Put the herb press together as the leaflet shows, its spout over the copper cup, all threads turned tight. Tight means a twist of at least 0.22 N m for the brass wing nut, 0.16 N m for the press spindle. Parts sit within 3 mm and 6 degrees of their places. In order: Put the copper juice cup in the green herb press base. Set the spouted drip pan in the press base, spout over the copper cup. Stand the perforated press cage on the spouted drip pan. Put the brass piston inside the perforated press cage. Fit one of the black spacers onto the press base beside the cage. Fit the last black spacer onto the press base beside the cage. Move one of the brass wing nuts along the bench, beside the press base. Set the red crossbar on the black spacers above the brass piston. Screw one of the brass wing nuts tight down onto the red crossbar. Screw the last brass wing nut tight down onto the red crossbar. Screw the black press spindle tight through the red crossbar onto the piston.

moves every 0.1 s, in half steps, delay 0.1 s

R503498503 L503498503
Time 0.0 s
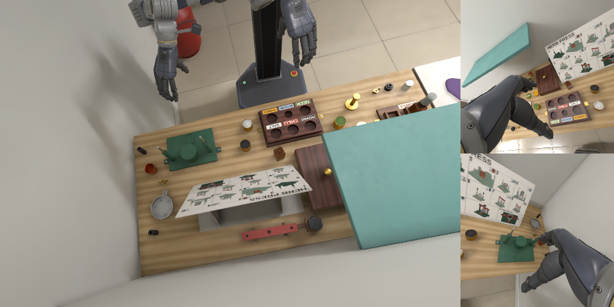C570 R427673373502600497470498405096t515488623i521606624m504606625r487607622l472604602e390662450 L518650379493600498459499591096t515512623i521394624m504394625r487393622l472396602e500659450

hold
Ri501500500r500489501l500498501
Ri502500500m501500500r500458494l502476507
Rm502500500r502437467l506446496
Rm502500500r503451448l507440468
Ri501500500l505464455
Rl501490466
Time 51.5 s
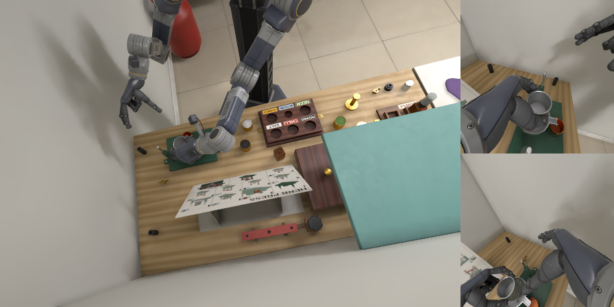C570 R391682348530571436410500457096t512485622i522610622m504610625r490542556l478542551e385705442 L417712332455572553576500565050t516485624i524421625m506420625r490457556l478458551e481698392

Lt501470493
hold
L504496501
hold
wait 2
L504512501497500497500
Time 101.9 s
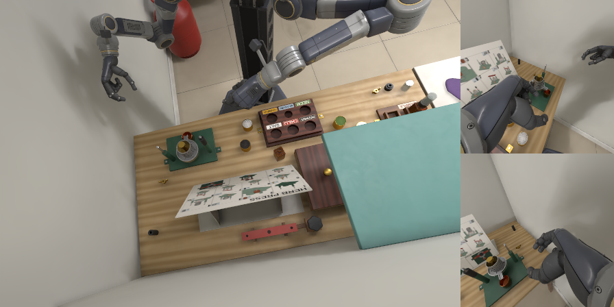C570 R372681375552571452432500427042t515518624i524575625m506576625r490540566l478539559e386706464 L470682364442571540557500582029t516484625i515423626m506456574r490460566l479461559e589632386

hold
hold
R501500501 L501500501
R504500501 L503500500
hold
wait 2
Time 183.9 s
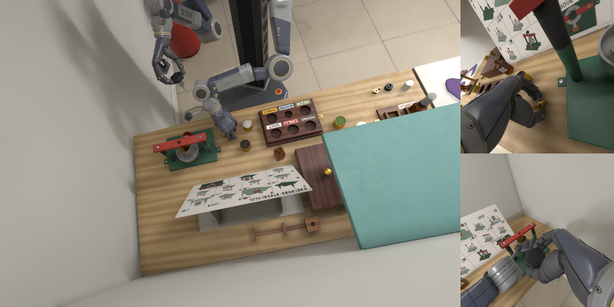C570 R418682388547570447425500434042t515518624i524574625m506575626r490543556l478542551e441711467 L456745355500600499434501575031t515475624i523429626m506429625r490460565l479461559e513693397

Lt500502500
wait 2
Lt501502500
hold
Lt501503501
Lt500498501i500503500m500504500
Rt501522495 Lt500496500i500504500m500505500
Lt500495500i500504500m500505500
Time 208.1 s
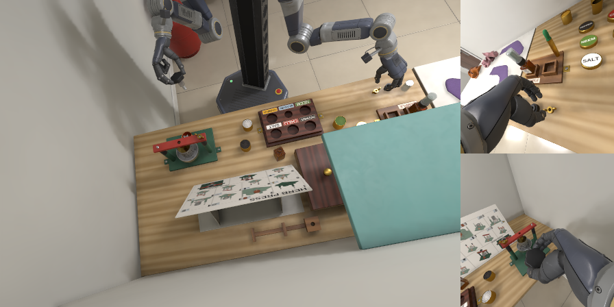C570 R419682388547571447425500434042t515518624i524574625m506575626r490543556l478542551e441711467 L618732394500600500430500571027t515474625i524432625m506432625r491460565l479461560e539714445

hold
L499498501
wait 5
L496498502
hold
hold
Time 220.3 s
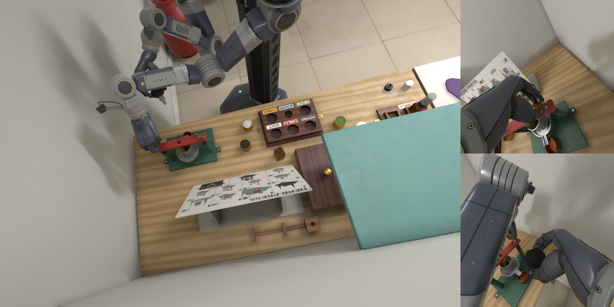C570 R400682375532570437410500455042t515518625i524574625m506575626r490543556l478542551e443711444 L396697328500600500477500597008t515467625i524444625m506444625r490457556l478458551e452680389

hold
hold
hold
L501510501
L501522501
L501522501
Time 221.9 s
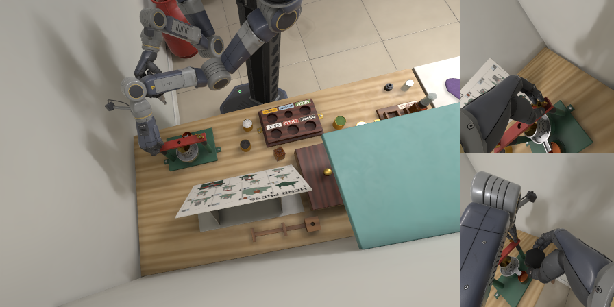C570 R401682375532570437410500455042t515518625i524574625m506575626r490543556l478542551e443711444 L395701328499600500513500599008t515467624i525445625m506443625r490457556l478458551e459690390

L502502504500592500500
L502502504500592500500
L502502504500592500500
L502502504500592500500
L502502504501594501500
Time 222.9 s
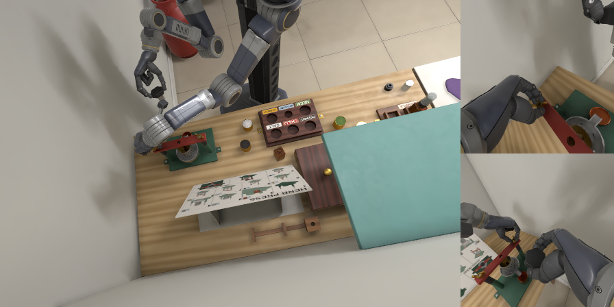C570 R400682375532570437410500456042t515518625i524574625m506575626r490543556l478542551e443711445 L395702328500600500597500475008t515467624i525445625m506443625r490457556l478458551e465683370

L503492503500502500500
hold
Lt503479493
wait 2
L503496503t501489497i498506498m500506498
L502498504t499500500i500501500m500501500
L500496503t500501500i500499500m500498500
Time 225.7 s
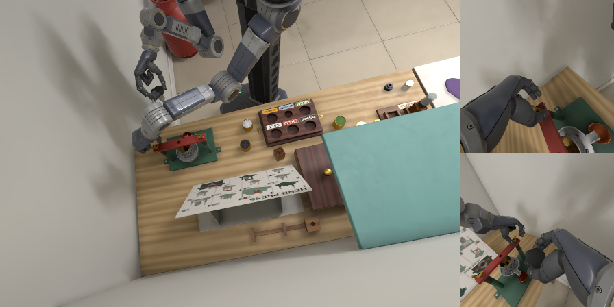C570 R401682375532570437410500455042t514518624i524574625m506575626r490543556l478542551e443711444 L393701329500600500599500514035t521477624i524427625m507427625r490460566l478461559e465689377

Rt503522495 L495498466500486500500t495505500
L483498471499486499500t494503500
L476498479497486500500t494501500
L470498492499486501500t494498500
L469498505500486500500t496496500
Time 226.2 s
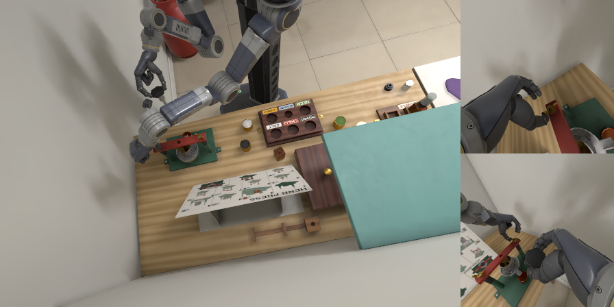C570 R401682375532570437410500455042t515518625i524574625m506575626r490543556l478542551e443711444 L390701321500600500596500528044t516486624i524427625m507427625r490460566l478461559e462685375

L474498517500486500500t497494500
L482498527499486501500t500492500
L492500533499486501500t502491500
L503500535500486500500t506492500
L515500535501486499500t510495500
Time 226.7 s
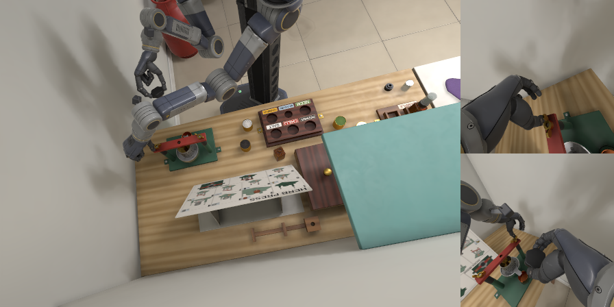C570 R401682374532571437410500455042t515518625i524574625m506575626r490543556l478542551e443711444 L385701325500600500591501540037t507479624i524427625m507427625r490460566l478461559e461687379

L526500528500486500500t509499500
L534502517500486500500t509503501
L539504505501486499500t506506501
L536502487501484499500t503508501
L531502474500484500500t500508501
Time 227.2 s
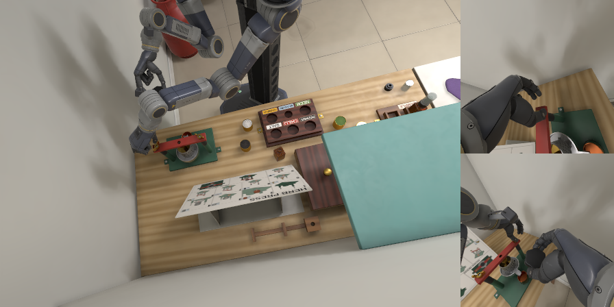C570 R400682375532570437410500455042t515518625i524574625m506575626r490543556l478542551e443711444 L392701329500600500585500552032t520474624i524427625m507427625r490460566l478461559e464692383

L519500466500486500500t498508501
L508498464500486500500t495506501
L495498466500486500500t494504500
L484500473500486500500t493500500
L475498483499486501500t494497499
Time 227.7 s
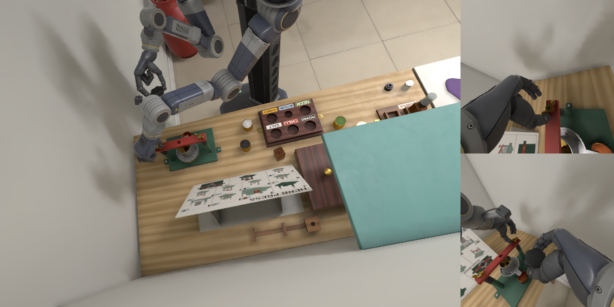C570 R401682375532570437410500455042t515518625i524574625m506575626r490543556l478542551e443711444 L394701320500600501577499564044t518486625i524427625m507427625r490460566l478461559e463689380

L471498493499486501500t495495499
L472498507499486501500t497493499
L474498520500486500500t500492499
L483498528500486500500t503492500
L493498534500486500500t506493500
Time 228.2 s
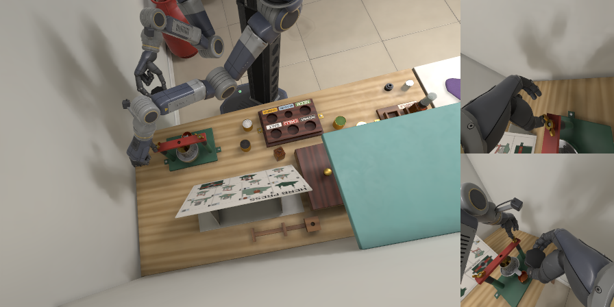C570 R401682374532571437410500455042t515518625i524574625m506575626r490543556l478542551e443711444 L387701320500600500567500574040t508482624i524427625m507427625r490460566l478461559e460686381

L506498538500486500500t507495500
L516500536500486500500t508499501
L527502527500486500500t507503501
L536504516501486499500t505507501
L540502501501486499500t502509501
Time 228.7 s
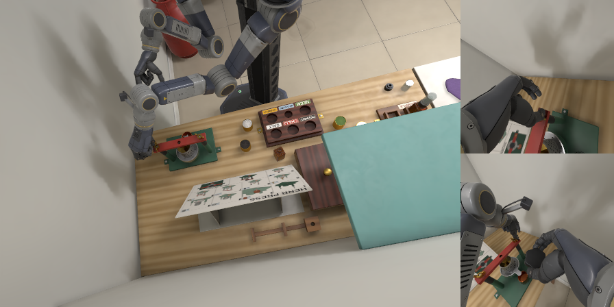C570 R400682375532570437410500455042t515518625i524574625m506575626r490543556l478542551e443711444 L391701327499600500557500582030t518472623i524427625m507427625r490460566l478461559e462691386

L536500487500486500500t499509501
L530500476500486500500t497507501
L521500468500486500500t495505501
L507498466499486499500t494503500
L494498468499486499500t494500500
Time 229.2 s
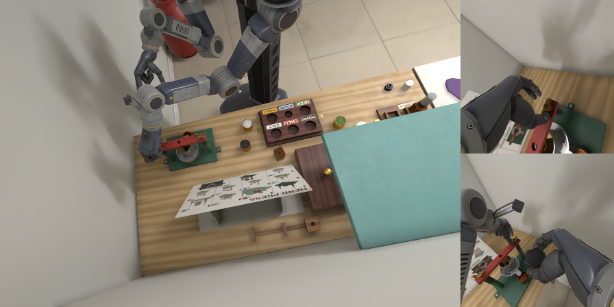C570 R400682375532570437410500455042t515518625i524574625m506575626r490543556l478542551e443711444 L398701322500600500545500590042t519484625i524427625m507427625r490460566l478461559e462691384

L483498474500486500500t495497500
L476498484500486500500t497494499
L473498497499486501500t499492499
L471498509499486501500t501491499
L476498521499486501500t503492500
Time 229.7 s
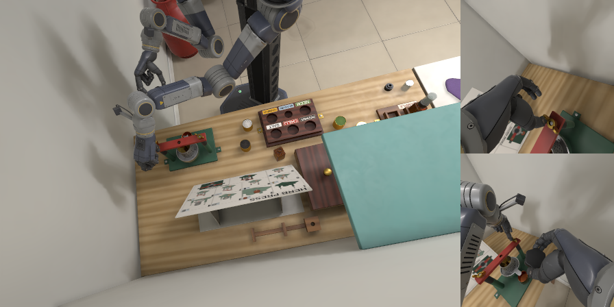C570 R401682375532570437410500455042t515518625i524574625m506575626r490543556l478542551e443711444 L392701317500600500532500595042t510484624i524427625m507427625r490460566l478461559e458685382

L483498531500486500500t505493500
L495500539500484500500t506496500
L508500539500484500500t507500500
L520502534500486500500t506504501
L531502525500486500500t504507501
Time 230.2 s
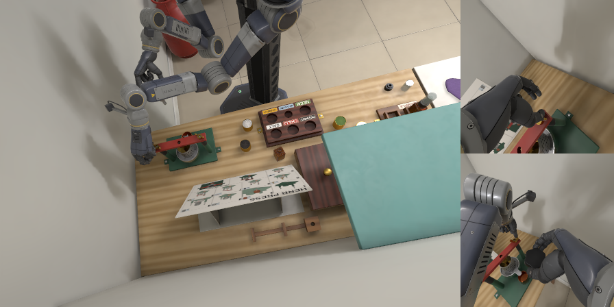C570 R400682374532570437410500455042t515518625i524574625m506575626r490543556l478542551e443711444 L391701324500600500518500598029t516471623i524427625m507427625r490460566l478461559e457686386

L538502515501486499500t501509501e508516515
L540502501501486499500t498509501
L535500485500486500500t496508501
L528500477500486500500t494506501
L517498483
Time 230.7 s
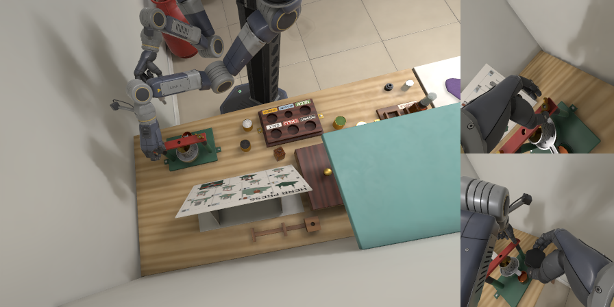C570 R400682375532570437410500455042t515518625i524574625m506575626r490543556l478542551e443711445 L399702324500600500504500600041t520483625i524427625m507427625r490460566l478461559e459689388

Lt494498500
hold
Lt496495499
Lt497494499
Lt498493499
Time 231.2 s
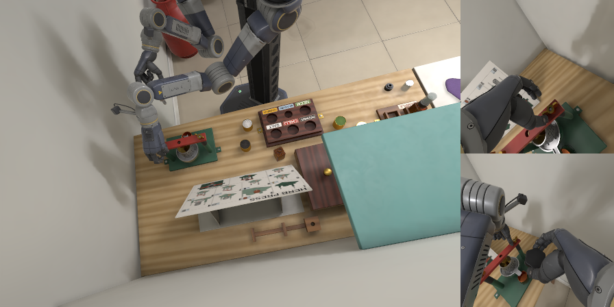C570 R400682375532570437410500455042t515518625i524574625m506575626r490543556l478542551e443711445 L400702323500600500502500600042t514484625i524427625m507427625r490460566l478461559e459689387

Lt499493499
L497500506t501498499i500504500m500505500
L487500518t502500500
L479500527i500504500m500505500
L482500527i500504500m500505500
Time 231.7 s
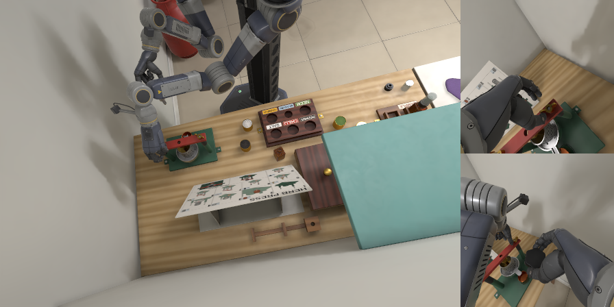C570 R401682375532570437410500455042t515518625i524574625m506575626r490543556l478542551e443711445 L399702324500600500502500600035t514481624i524430625m507430625r490460566l478461559e458688388

L488500519m500505500
L495500509i500504500m500505500
L500500503500520500500i500504500m500505500
L501500501500562500500i500504500m500505500
L503498500500592500500i500504500m500505500
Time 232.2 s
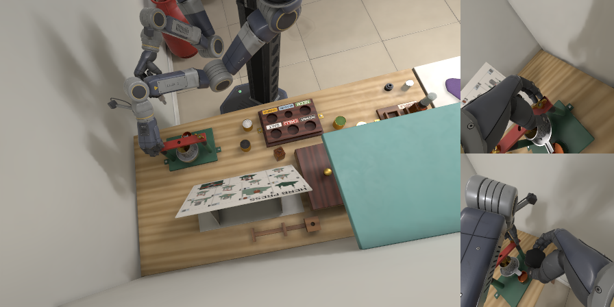C570 R400682375532570437410500455042t515518625i524574625m506575626r490543556l478542551e443711445 L395702328500600500515500599029t515482624i524436625m507439625r490460566l478461559e460691389

L504498501500602500500i500504500m500505500
L504498501500604500500i500504500m500499500
L501498501501606501500t501495500i500501500m500502499
L500500506501606501500t501485498i499506498m499506497r500500499l501500499
L502500507500606500500t502475494i498511496m499511495r500500497l501500497
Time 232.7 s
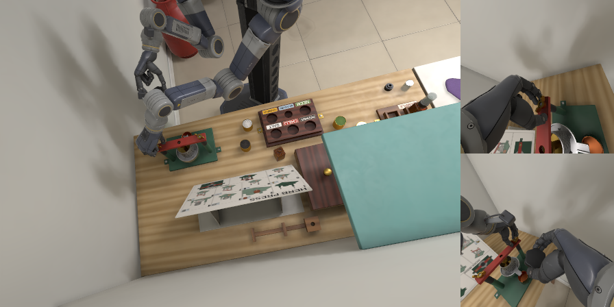C570 R401682374532570437410500455042t515518625i524574625m506575626r490543556l478542551e443711445 L396702327500600500590500543024t515479624i524437626m507443625r490460566l478461559e466692380

L503498505501586501500t503472490i497515494m499513493
L505498507501544501500t502480492i498515494r500500497l501500497
Lt501479492i498519493m499510496r500500497
Lt500479492m499507498r500500497l500500498
Lt501478492i496521493m500503501r500500497l500500498
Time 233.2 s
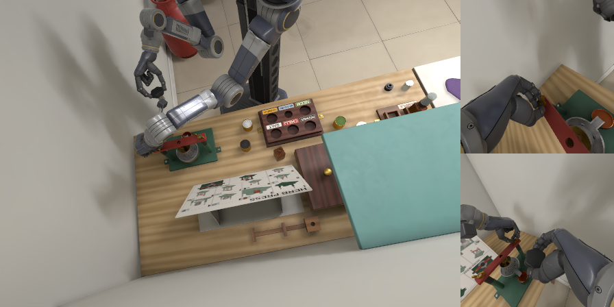C570 R401682374532571437410500455042t515518625i524574625m506575626r490543556l478542551e443711445 L396702327499600499600501495003t516465622i525439625m505454620r490460561l479461555e466688373

Lt502478491r500500497l500500498
hold
L503500508501498499500t501488496i499511496m500502499r500500499
L503500508503492497500t500499499i501501499m500500499r500500501l500500501
L503502508503486497500t500501500i501499500m500499500
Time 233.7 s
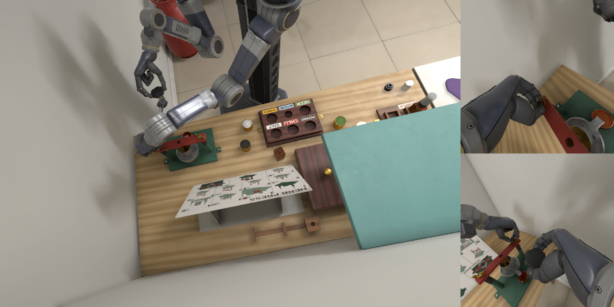C570 R401682374532570437410500455042t515518625i524574625m506575626r490543556l478542551e443711445 L396702327499600499600501496003t516465622i523440626m505454622r491460558l479461553e466688373

L502502510501478499500t500503500i500498500m500497500
L502500510501472499500t500503500i500497500m500496500
L500502508501464499500t500507500i500493499m500488501r500500502l500500501
L500502508501468499500t500507501m500481502r500500504l500500503
L500502506500482497500t500504502i500497500m500479504l500500504
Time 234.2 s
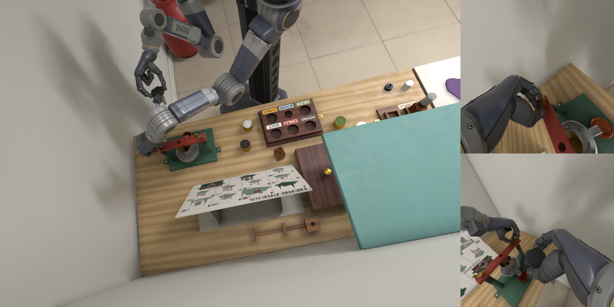C570 R401682375532570437410500455042t515518625i524574625m506575626r490543556l478542551e443711445 L396702327499600500598501521016t516471623i524434626m505447621r491461560l479461554e467692378

L499502504m501484503r499499503l500500504
Lm501497502r500500502l500500502
Lm501503501r500500502l500500501
L507482501501498501500r500500502l501500501
L513450501503496503500e484482494
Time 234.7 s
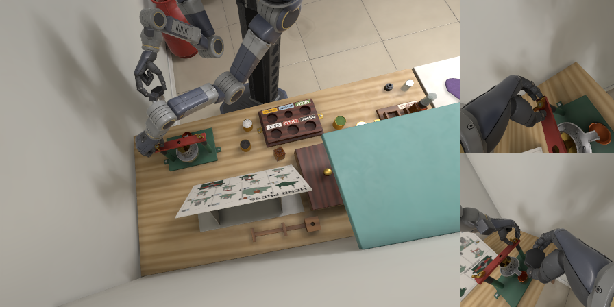C570 R400682375532570437410500455042t515518625i524574625m506575626r490543556l478542551e443711445 L396702328500600500597500526028t515474624i524432626m506430625r490460565l478461559e467692378

L528438496505490507500
L551458491509480511500
L569480486514472515500
L573490485515470516500
R504498493500494503500 L573494485514470515500
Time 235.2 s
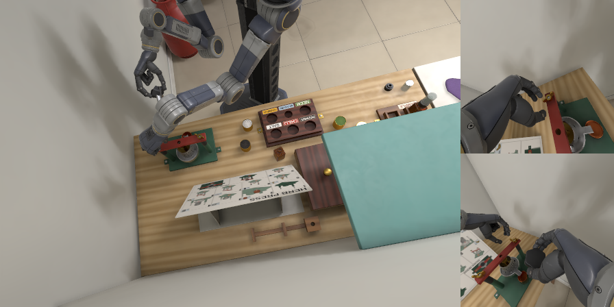C570 R400682375532570437410500455042t515518625i524574625m506575626r490543556l478542551e443711444 L406691326491599506592506540027t516474624i524432626m507432625r490460566l479461559e468693378

R509500478502482504500 L571496486514470515500
R512502465505472507500 L570496488514470515500
R513502458505468510500 L571496486514472515500
R515502457505466510500 L571496486515472516500
R516502458505464510500 L572496489515470516500
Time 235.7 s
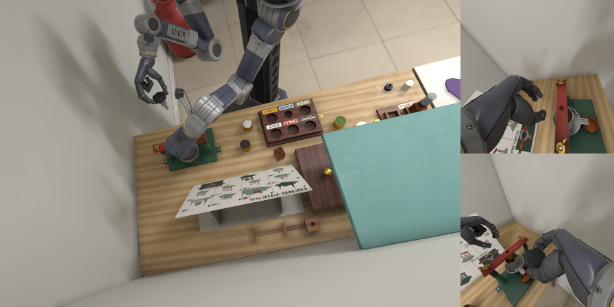C570 R404683366540575447423497437042t515518625i524574625m506575626r490543556l478542551e442707435 L427690321471595514573512567027t516474624i524432626m507432625r490460566l479461559e476701382

R515500457503464508500 L572494489514470515500
R513502458503466508500 L570494488514470515500
R515502457505466510500 L570496488512472516500e510508507
R517502457505466510500 L572496489512472516500
R516502458505466510500 L570496490514470515500
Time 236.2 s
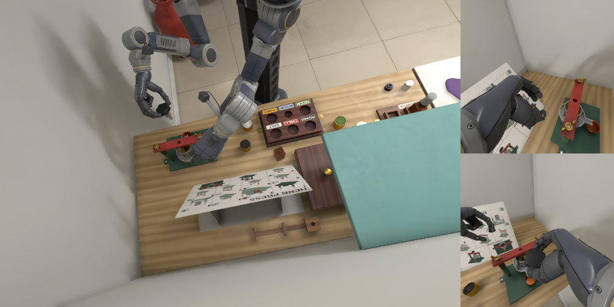C570 R408684354549581467449495414042t515518625i524574625m506575626r490543556l478542551e437701423 L446689318452586515548512587027t516474624i524432626m507432625r490460566l479461559e480705384

R516502458503466508500 L570494490514470515500
R515500457503466508500 L569496489515472516500
R515500457505466510500 L569496489514472515500
R516502458505466510500 L562496491512474513500
R516502458503466508500 L553496494511478512500
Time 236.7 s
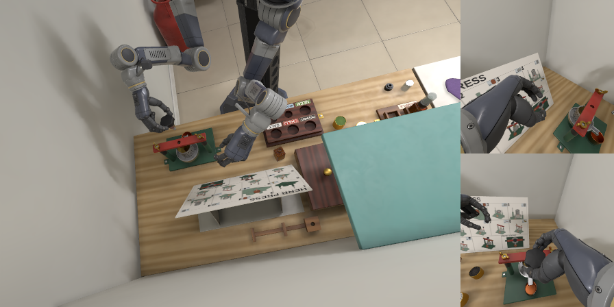C570 R412685342549586488481497402042t515518625i524574625m506575626r490543556l478542551e431692414 L465687314436576510520505598027t516474624i524432626m507432625r490460566l479461559e484706383

R515502462503470508500 L541496496508484509500
R512500468502474507500 L528498498505488507500
R510500477502480504500e492470479 L517498499504492504500
R506498487500488503500 L507498501
R504498493500494503500
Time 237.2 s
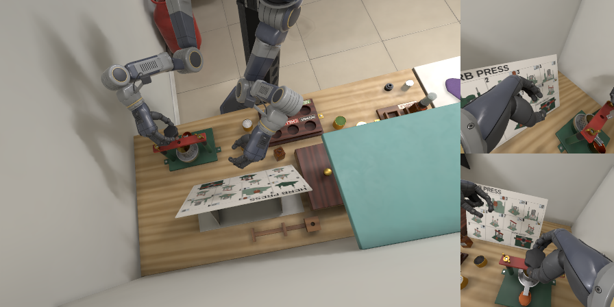C570 R416686333545589503507500400042t515518625i524574625m506575626r490543556l478542551e428684407 L473687312429570506508500600027t516474624i524432626m507432625r490460566l479461559e485706382

R501498499499496501500
R500498500
R499498501500500500500
R500498503
hold
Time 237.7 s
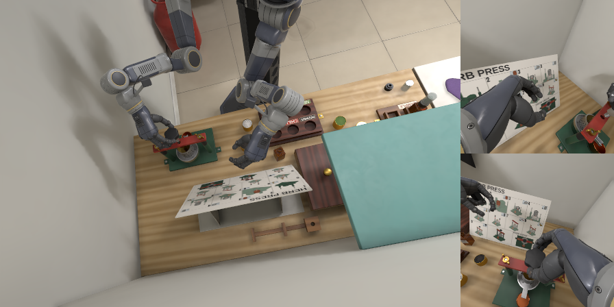C570 R416686332544590504509500400042t515518625i524574625m506575626r490543556l478542551e427683407 L473687312429571506508500600027t516474624i524432626m507432625r490460566l479461559e485706382

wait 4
R499498504 L499498504
L497498506
hold
hold
hold
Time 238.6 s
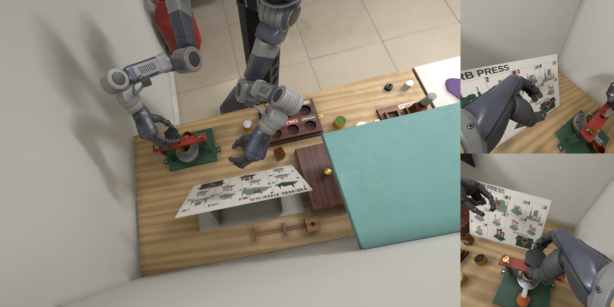C570 R416686332544590504509500400042t515518625i524574625m506575626r490543556l478542551e427683407 L473687313429571506508500600027t516474624i524432626m507432625r490460566l479461559e485706382

R497510503
R497522503
R499522501
R499512501
R500506503
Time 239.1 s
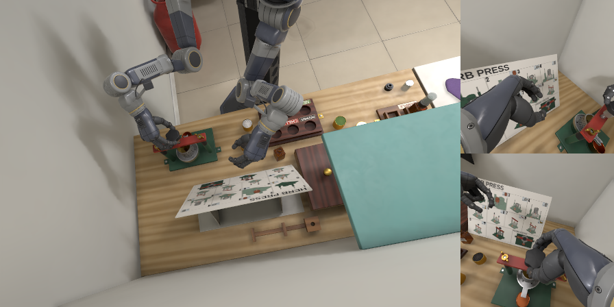C570 R416690332544590504509500400042t515518625i524574625m506575626r490543556l478542551e427685408 L473687313429571506508500600027t516474624i524432626m507432625r490460566l479461559e485706382

hold
hold
R499502504
L499498501
Rt503522495i499490498m499488496
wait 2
R500500506500516500500
